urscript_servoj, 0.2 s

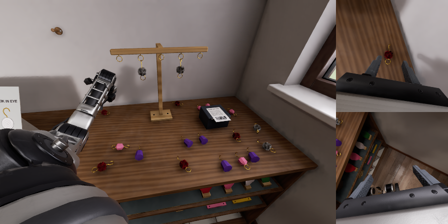R joints 74 69 -69 136 73 -90 -115, 376 -240 931, 34 0 -94, -1 -100 0, 110. L joints 18 53 24 71 10 -92 -106, 346 732 864, -1 54 -84, 93 31 19, 56. Torso joints 357. Base. Head 41 35. Camera 106 58 1247, 61 54 -57, 66 -75 0
servoj([1.2957, 1.1990, -1.1994, 2.3747, 1.2657, -1.5769, -2.0031]) # right
rq_move(0) # right
servoj([0.3110, 0.9193, 0.4128, 1.2338, 0.1727, -1.6115, -1.8507]) # left
rq_move(125) # left
set_torso([0.357])
set_base([0.000, 0.000, 0.0000])
set_head([0.7214, 0.6116])

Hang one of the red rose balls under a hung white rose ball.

servoj([0.4202, 0.9428, 0.4434, 1.0414, 0.2153, -1.6033, -1.8278]) # left
set_base([0.000, 0.000, -0.0001])
